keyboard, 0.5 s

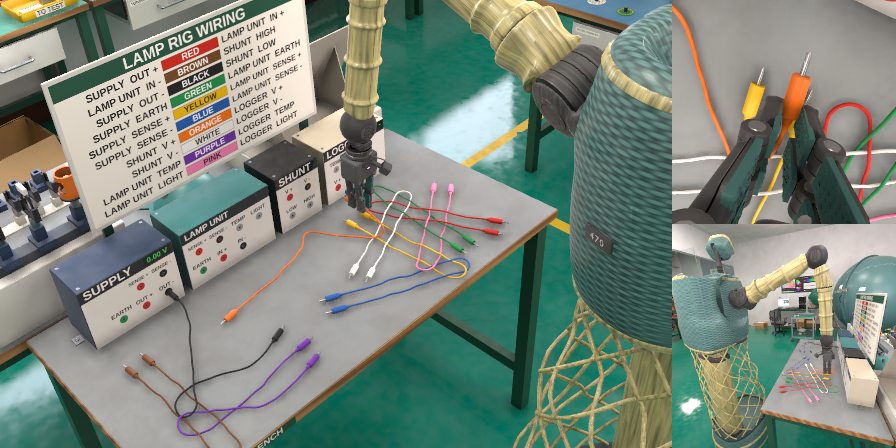R -38 1220 1630, -4 100 4, 67 0 74, 13. Base. Camera 2064, -5 62 78, 100 8 0

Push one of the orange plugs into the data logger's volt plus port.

> d7 f9 w30 e4 x13
